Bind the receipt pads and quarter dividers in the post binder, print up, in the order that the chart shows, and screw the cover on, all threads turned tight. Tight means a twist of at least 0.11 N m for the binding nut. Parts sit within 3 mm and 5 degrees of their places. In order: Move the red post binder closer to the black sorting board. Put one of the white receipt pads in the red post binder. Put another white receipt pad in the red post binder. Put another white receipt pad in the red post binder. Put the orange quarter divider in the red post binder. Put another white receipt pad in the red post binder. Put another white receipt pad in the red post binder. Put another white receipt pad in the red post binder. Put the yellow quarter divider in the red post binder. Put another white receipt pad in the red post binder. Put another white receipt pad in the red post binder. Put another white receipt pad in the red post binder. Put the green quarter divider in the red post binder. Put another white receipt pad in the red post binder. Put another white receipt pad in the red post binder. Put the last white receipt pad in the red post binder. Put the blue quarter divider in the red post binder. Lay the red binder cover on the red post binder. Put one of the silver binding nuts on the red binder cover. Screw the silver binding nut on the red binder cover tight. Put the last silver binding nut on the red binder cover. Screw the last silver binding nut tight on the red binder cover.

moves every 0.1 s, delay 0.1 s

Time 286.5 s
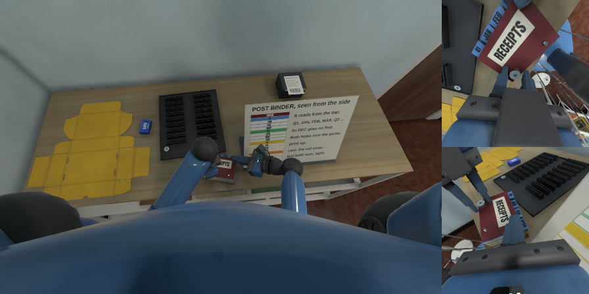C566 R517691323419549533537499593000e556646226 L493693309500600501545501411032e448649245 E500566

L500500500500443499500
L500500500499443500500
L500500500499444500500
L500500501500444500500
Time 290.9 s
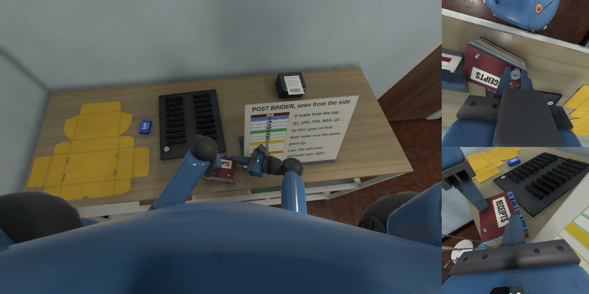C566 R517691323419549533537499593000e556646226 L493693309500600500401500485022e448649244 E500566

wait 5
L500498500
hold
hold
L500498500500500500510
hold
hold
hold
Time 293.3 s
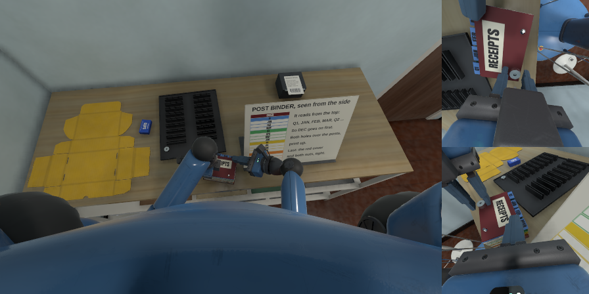C566 R517691323419549533537499593000e556646226 L493692309500600501493501400032e448649245 E500566

L500500500499444500500
L500500500500444500500
L500500500500443500500
L500500501500444500500
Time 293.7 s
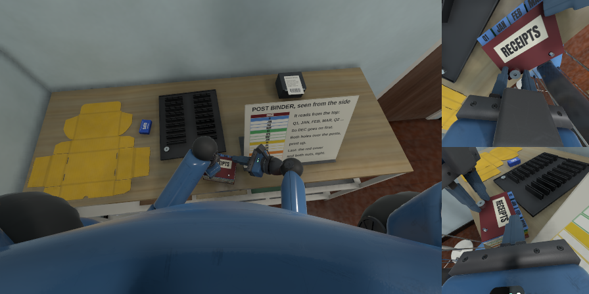C566 R517691323419549533537499593000e556646226 L493692309500600500563500422032e448649245 E500566

L500500501500444500500
L501500501500444500500
L501500500500444500500
L500500500500444500500
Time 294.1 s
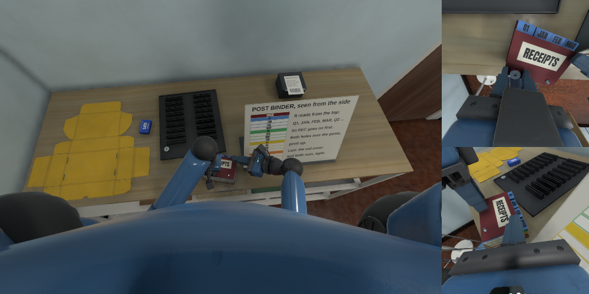C566 R517691323419549533537499593000e556646226 L493692310500600500600500507032e449649245 E500566

L500500500500443500500
L500500500500443500500
L500500501500444500500
L500500501500444500500
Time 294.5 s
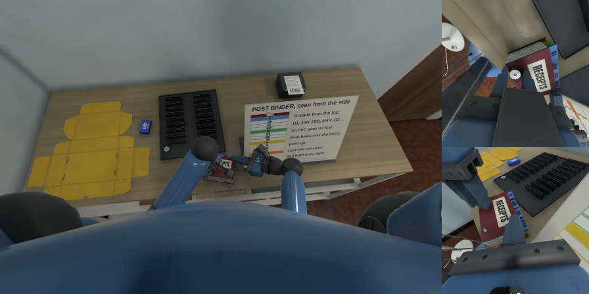C566 R517691323419549533537499593000e556646226 L493692309500600500559500581032e449649245 E500566

L500500500500444500500
L500500500500444500500
L500500501500457500468
L500500501500479500500
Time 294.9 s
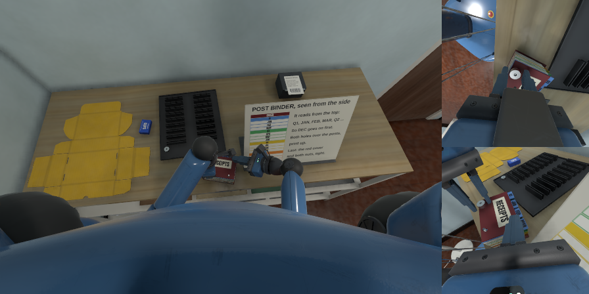C566 R517691323419549533537499593000e556646226 L493692309500600500478500598032e449649245 E500566

hold
hold
hold
hold
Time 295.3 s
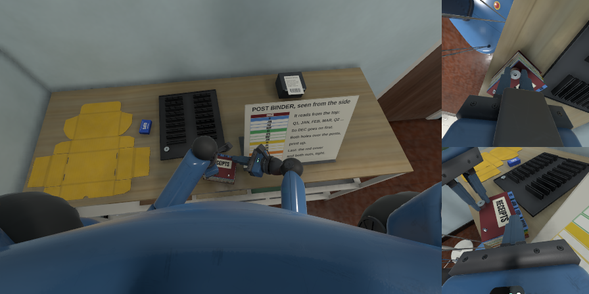C566 R517691323419549533537499593000e556646226 L493692309500600499460501592022e449649245 E500566

L500500500500513500500
L500500500500536500500
L500500500500551500500
L500500500500555500500
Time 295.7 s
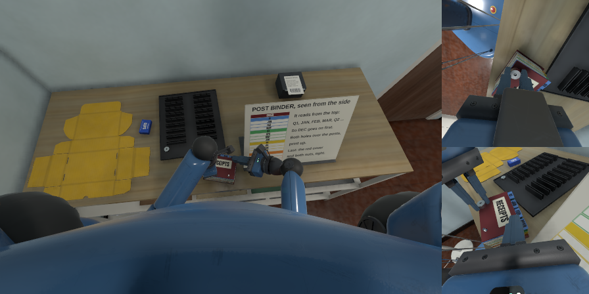C566 R517691323419549533537499593000e556646226 L493692309500600500475500597021e449649245 E500566

L500500500500556500500
L500500501500557500500
L500500501500556500500
L500499501500556500500
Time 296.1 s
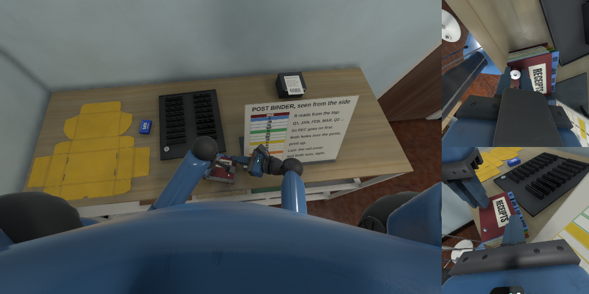C566 R517691323419549533537499593000e556646226 L493692309500600500565500576021e449649245 E500566

L500499501500556500500
L500500501500557500500
L500500501500556500500
L500499501500556500500
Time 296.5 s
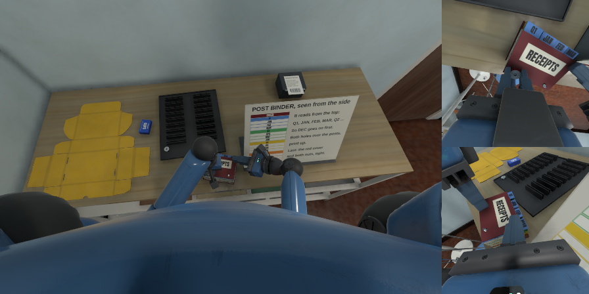C566 R517691323419549533537499593000e556646226 L493693309500600500600500501021e449649245 E500566

L501499501500556500500
L501499501500557500500
L501499501500556500500
L501499500500556500500
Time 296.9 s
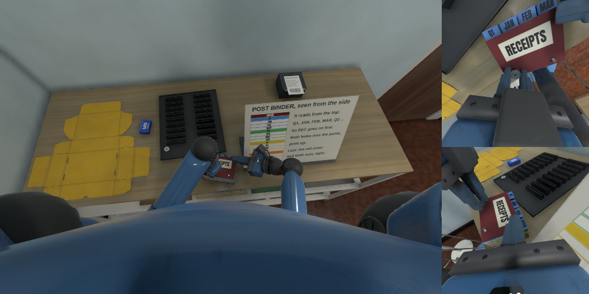C566 R518691323419549533537499593000e556646226 L493693309500600500566500425021e449649245 E500566

L501499500500556500500
L501499500500557500500
L500499501500557500500
L500499501500556500500
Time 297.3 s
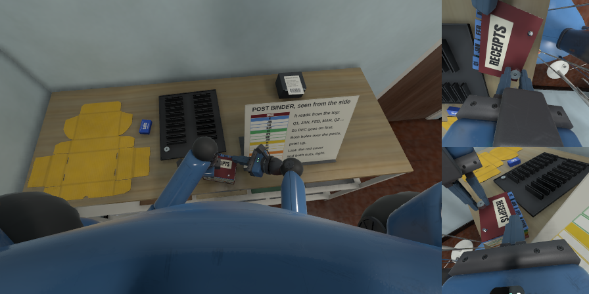C566 R518691323419549533537499593000e556646226 L493693309500600500486500401021e448649245 E500566

L501499500500556500500
L501499500500556500500
L500499500499557500500
L500499500499557500500
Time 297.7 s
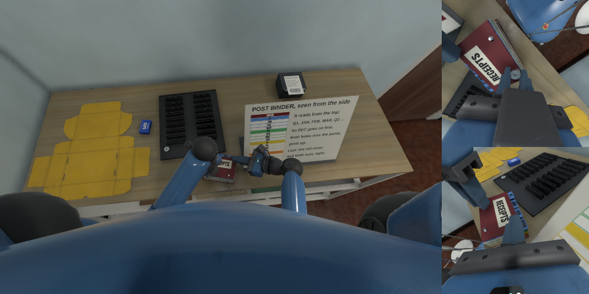C566 R517691323419549533537499593000e556646226 L493693309500600500416500445022e448649245 E500566

L501499500500544500500
L501500501501522500500
L501500501500506499500
hold
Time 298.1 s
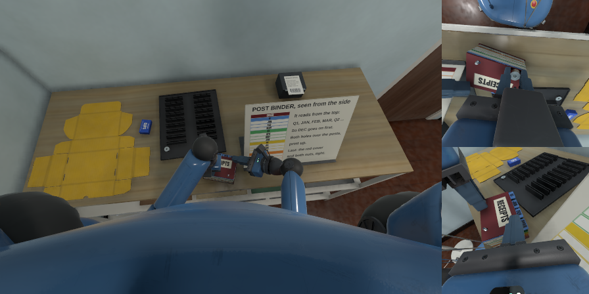C566 R518691323419549533537499593000e556646226 L493693309500600500400500503022e449649245 E500566

hold
hold
L501500501500500500514
hold
hold
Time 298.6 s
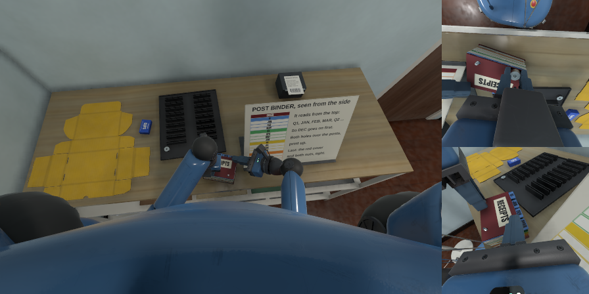C566 R518691323419549533537499593000e556646226 L493693309500600500400500504021e449649245 E500566

hold
hold
L500500500
L500497500
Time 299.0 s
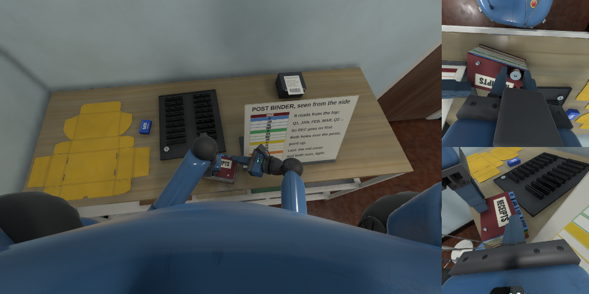C566 R517691323419549533537499593000e556646226 L493693309500600500400500504035e449649245 E500566

L500492500
L500488500
L500485500
L498485502500491500500
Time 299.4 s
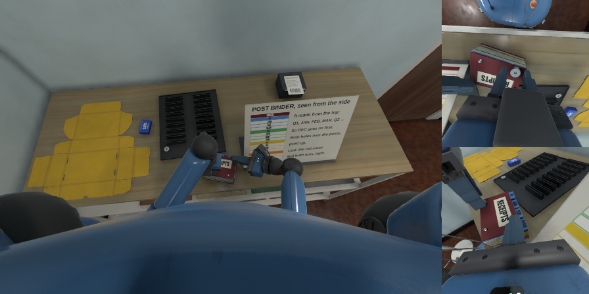C566 R517691323419549533537499593000e556646226 L493689309500600500400500504035e449649245 E500566

L494490503500475500500
L490496504500464500500
L487500507500461500500
L484502509500461500500
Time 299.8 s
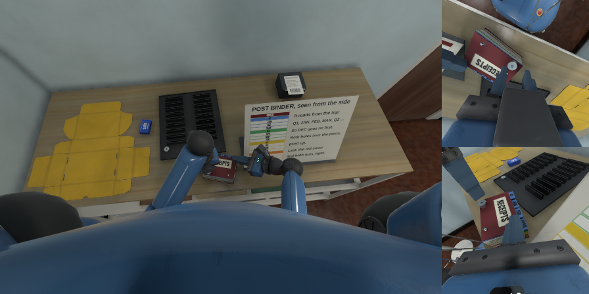C566 R517691323419549533537499593000e556646226 L489685311500600500407500464035e449649246 E500566

L482504511500461500500
L481506512500461500500
L480507514500461501500
L479508515500461501500
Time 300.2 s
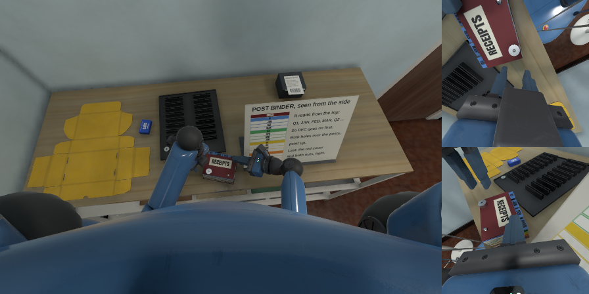C566 R517691323419549533537499593000e556646226 L481687315501600500443500418035e449649245 E500566

L478508516500461500500
L477509516500461500500
L476509517500461501500
L476509517500461501500
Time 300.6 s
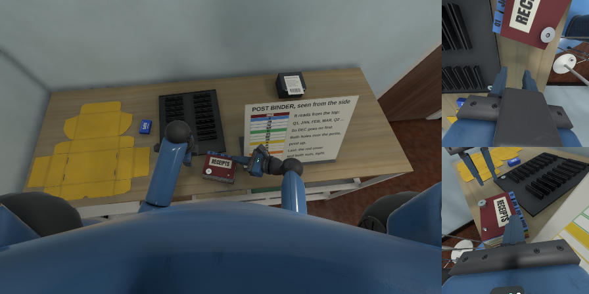C566 R517691323419549533537499593000e556646226 L471691322500600500500500400035e450649247 E500566

L475509518501461501500
L475509518501461501500
L475509518500461500500
L475509518500461500500
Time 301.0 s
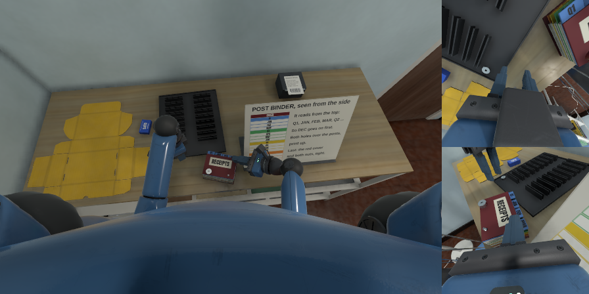C566 R517691323419549533537499593000e556646226 L460695330500600500557500418035e451649251 E500566

L475508517500461500500
L476507517500460500500
L477507516500460501500
L479507514500461501500
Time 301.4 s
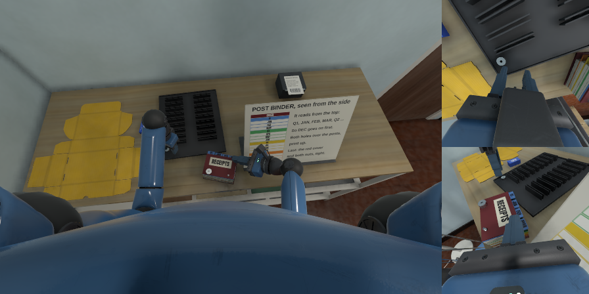C566 R517691323419549533537499593000e556646226 L449699338500600500594500465035e451649258 E500566

L482506512501461500500
L487503508501470500500
L494501503500486500500
L499500501
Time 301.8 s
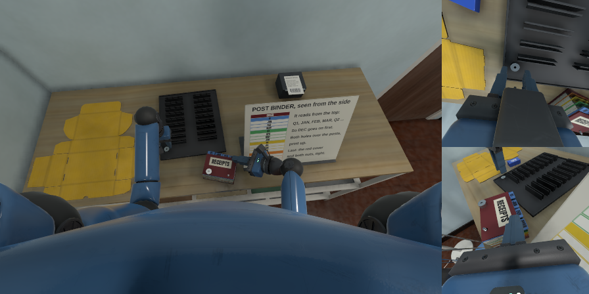C566 R518691323419549533537499593000e556646226 L442701342500600500599500514035e450648262 E500566

hold
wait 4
L500501500
hold
hold
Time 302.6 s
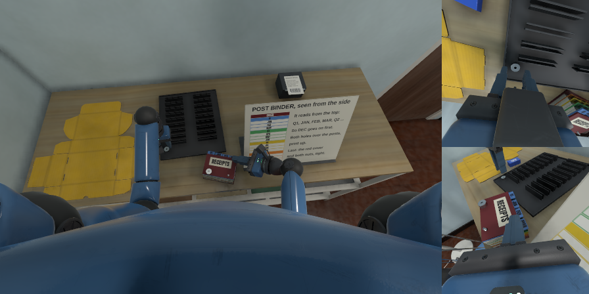C566 R517691323419549533537499593000e556646226 L442701342500600500599500514035e450648262 E500566

hold
L501503500
L501507500
L500513500
L500518500
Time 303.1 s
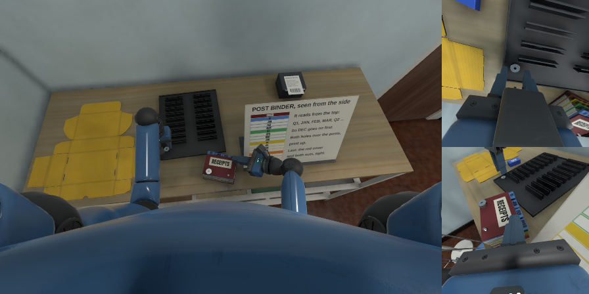C566 R517691323419549533537499593000e556646226 L443702342500600500599500514035e450648262 E500566

L500515500
L500509500500500501465
L500504500
hold
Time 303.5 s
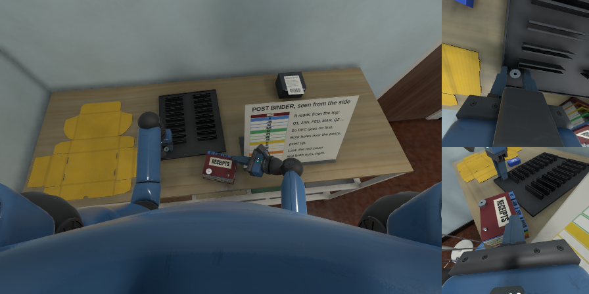C566 R517691323419549533537499593000e556646226 L443708341500600500599500514035e450648262 E500566

hold
hold
hold
hold
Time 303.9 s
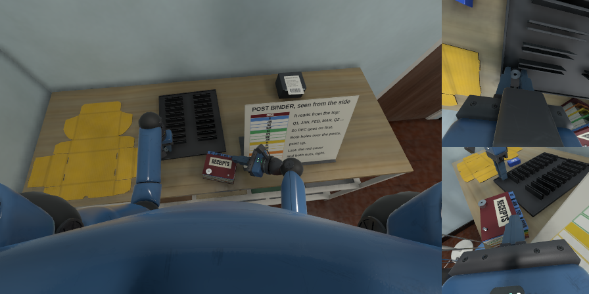C566 R517691323419549533537499593000e556646226 L443709342499600500599501514021e450648262 E500566

L500496501
L500490501
L500483500
L503478498500499500500
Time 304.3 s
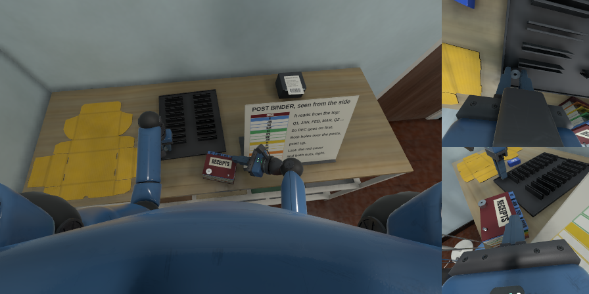C566 R517691323419549533537499593000e556646226 L443707342499600500599501514021e450648262 E500566

L516477493499494499500
L532479486499489499500
L544481479499485500500
L552483474499482500500
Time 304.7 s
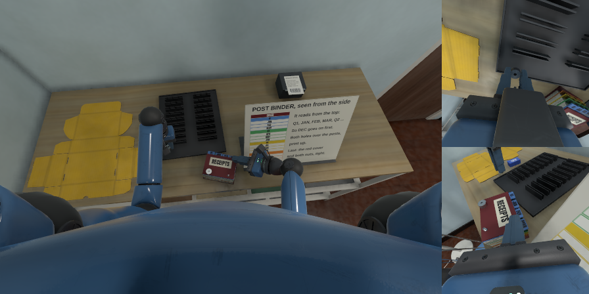C566 R518691323419549533537499593000e556646226 L450697338500600500597500523021e451649259 E500566

L557485472500480500500
L559487471500479501500
L560489470500478501500
L560491470500478500500
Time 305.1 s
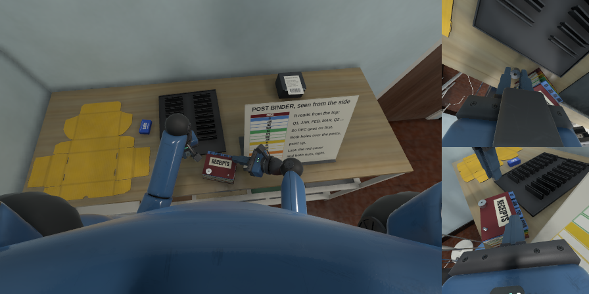C566 R517691323419549533537499593000e556646226 L471690328498600500588501547021e452649252 E500566

L558494470500480499500
L555497472500481498500
L548499475499484498500
L539501480499487498500
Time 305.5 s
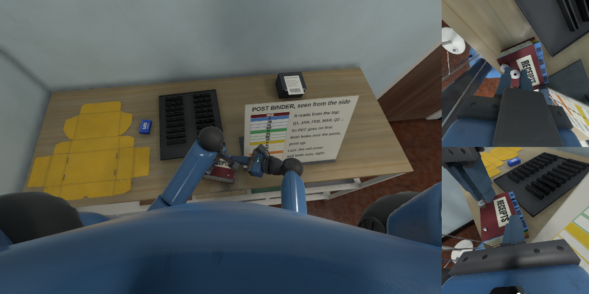C566 R517691323419549533537499593000e556646226 L499687313497600501566501575021e454649252 E500566

L523501489499492498500
L508501497
L501501500500500499500
hold
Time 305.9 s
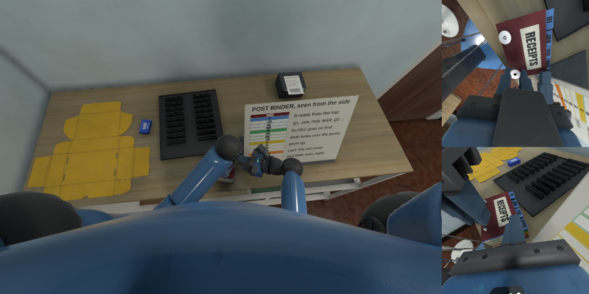C566 R517691323419549533537499593000e556646226 L510687308499600499557501582021e456649253 E500566

hold
hold
hold
hold
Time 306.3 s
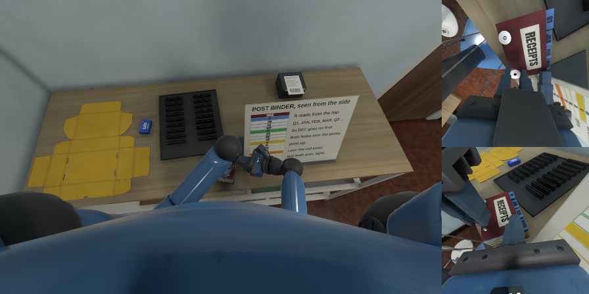C566 R517691323419549533537499593000e556646226 L510687308500600500557500582021e456649253 E500566

hold
L503502499
L506504497
L506505497500499500500
L504504499
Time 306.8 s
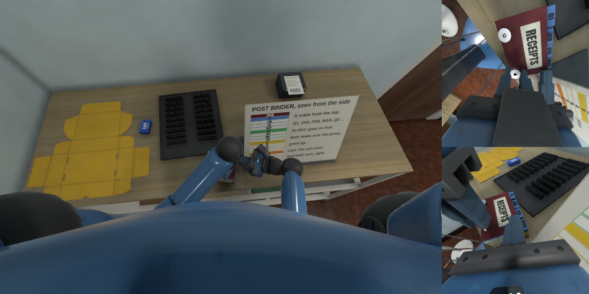C566 R518691323419549533537499593000e556646226 L511688307500600500557500582021e456649253 E500566

L502503500
L500504500
L499505500
L500505500
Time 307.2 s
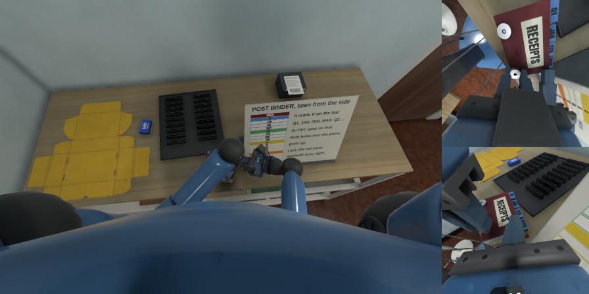C566 R517691323419549533537499593000e556646226 L512690306500600500556500583021e456649253 E500566

L500505500
L500504500500504500500
L500504501500524500500
L500504501500545500500
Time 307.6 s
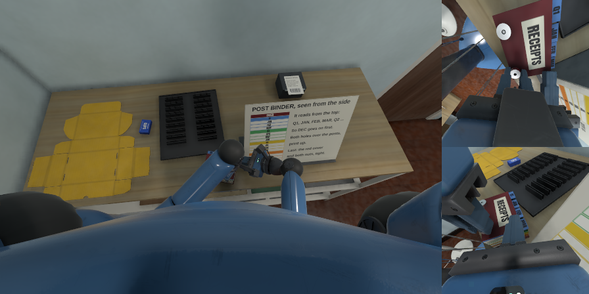C566 R517691323419549533537499593000e556646226 L512691306500600500558500581021e456649253 E500566

L500503500500555500500
L500503500500557500500
L499503500499557500500
L499503500499557500500
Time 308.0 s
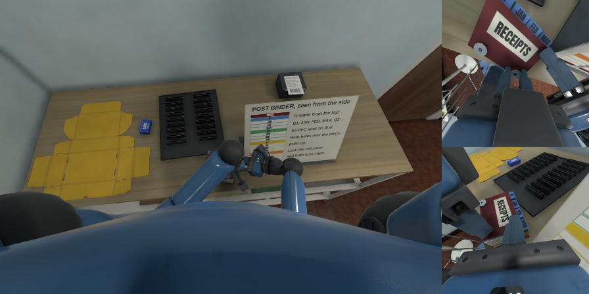C566 R517691323419549533537499593000e556646226 L512691306500600500598500519021e456649253 E500566

L499503500500557500500
L499503500500557500500
L499503500500557500500
L499503501500557500500
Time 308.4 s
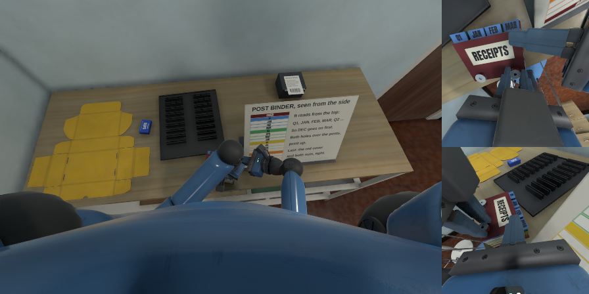C566 R517691323419549533537499593000e556646226 L512691306500600501579500438021e455649253 E500566

L499503501500557501500
L499503501500557501500
L499503501500557501500
L499503501500557500500
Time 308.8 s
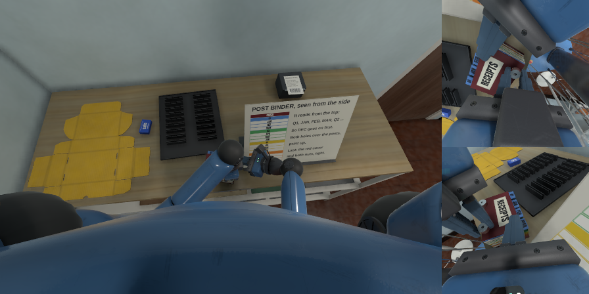C566 R517691323419549533537499593000e556646226 L512691307500600500505500400021e455649253 E500566

L499503501500557500500
L499503501500557501500
L499503501500557501500
L499503501500557500500
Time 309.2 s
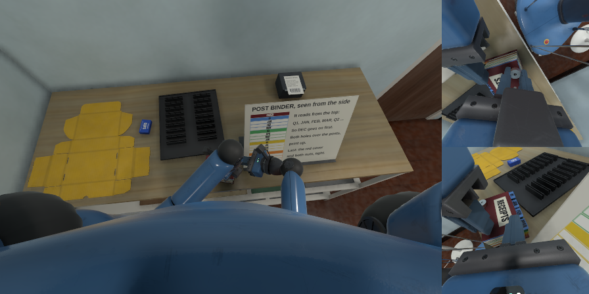C566 R517691323419549533537499593000e556646226 L512691307500600500427500431021e455649253 E500566

L499503501500557500500
L499503501500553500500
L499503501500533500500
L499503501500512500500
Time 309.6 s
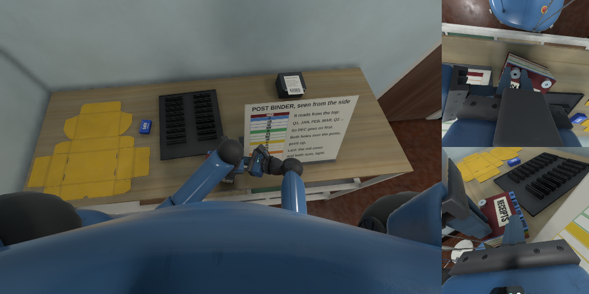C566 R517691323419549533537499593000e556646226 L512691307500600500400500508021e455649253 E500566

hold
hold
L499503501500500500511
hold
hold
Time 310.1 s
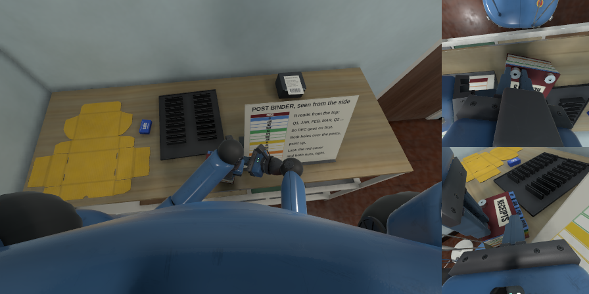C566 R517691323419549533537499593000e556646226 L512691307500600500402500518021e455649253 E500566

hold
L500500501500496500500
L501500500500477500500
L501500499500455500500
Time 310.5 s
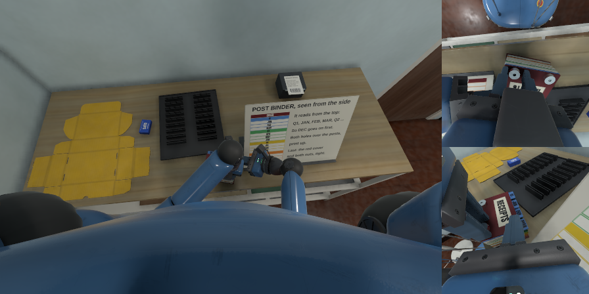C566 R517691323419549533537499593000e556646226 L512692306500600500401500515032e455649252 E500566

L501500500500446500500
L500500501500444500500
L500500501500443500500
L500500500500444500500
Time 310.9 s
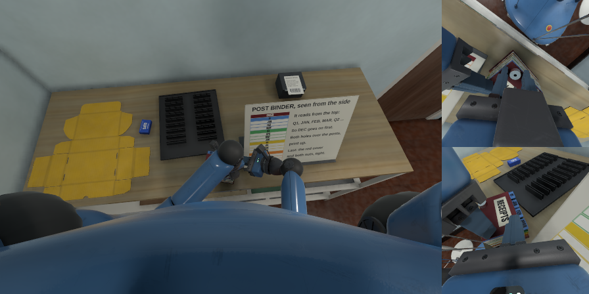C566 R517691323419549533537499593000e556646226 L512692306500600500412500453032e455649252 E500566

L500500500500444500500
L500500500500444500500
L500500500500444500500
L500500500500444500500
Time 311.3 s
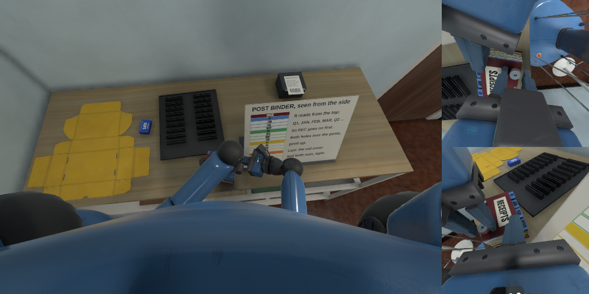C566 R517691323419549533537499593000e556646226 L512692306500600501489501401032e455649252 E500566

L500500501499444500500
L500500501499443500500
L500500501500444500500
L500500500500444500500
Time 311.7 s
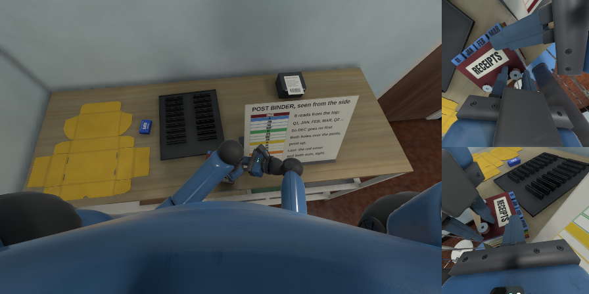C566 R517691323419549533537499593000e556646226 L512692306500600500568500427032e455649252 E500566

L500500500500444500500
L500500500500444500500
L500500500500444500500
L500500500500444500500
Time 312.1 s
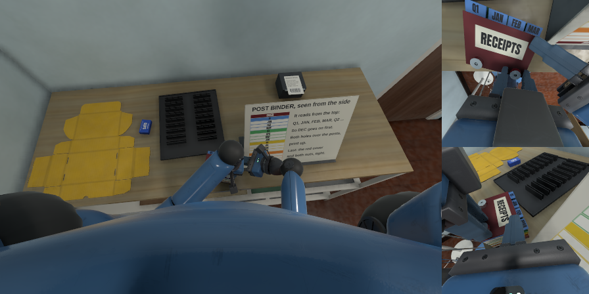C566 R517691323419549533537499593000e556646226 L512692306500600500600500504032e455649252 E500566

L500500501500443500500
L500500501500447500468
L500500500500468500500
L500500500500489500500
